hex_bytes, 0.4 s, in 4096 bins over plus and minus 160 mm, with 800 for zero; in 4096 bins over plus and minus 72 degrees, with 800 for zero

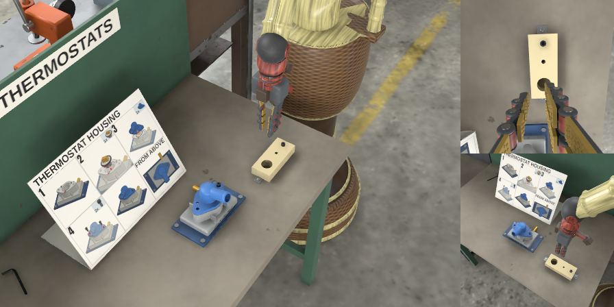R 96 1237 1239, -1 100 -1, 83 0 -56, 22. Camera 1405, -1 74 67, 100 1 0

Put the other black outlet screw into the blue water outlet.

B198A0AD980480D79DD55
